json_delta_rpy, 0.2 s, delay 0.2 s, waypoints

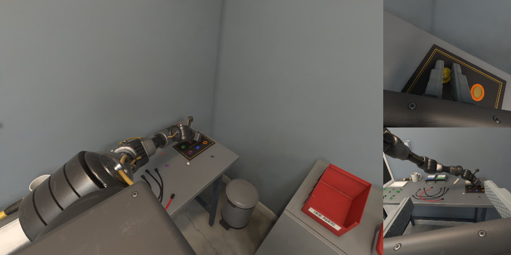R 482 -114 413, -20 98 -7, 97 21 15, 110. L 639 668 28, 74 28 -61, 36 -93 0, 13. Camera 104 67 710, 50 61 -61, 78 -63 0

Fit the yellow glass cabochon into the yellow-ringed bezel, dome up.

{"right": {"position": {"x": 0.0, "y": -0.3, "z": 0.3}}, "left": {"position": {"x": 0.5, "y": 0.1, "z": -7.4}, "rotation": {"roll": 0.1, "pitch": 0.0, "yaw": -0.2}, "grip": 0.10}}
